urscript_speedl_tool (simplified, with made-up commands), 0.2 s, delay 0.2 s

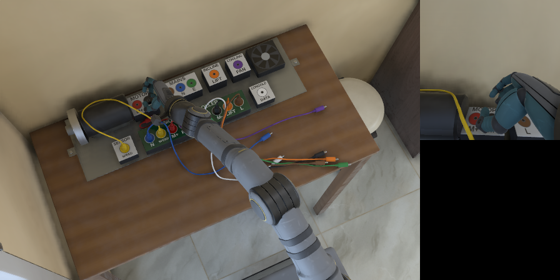R -195 1331 623, -71 70 8, -7 -18 98, 13, tips 14 21 91, 14 57 92, 6 36 62. Base. Camera 1424, -1 94 35, 100 1 0

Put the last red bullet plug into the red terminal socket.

speedl(in_tool([-0.003, 0.003, 0.001, 0.00, 0.00, 0.00]), a=5)
rq_move(212)
set_thumb([0.000, 0.000, 0.000])
set_index([0.000, 0.000, 0.000])
set_middle([0.000, 0.000, 0.000])
set_base([0.000, 0.000, 0.00])
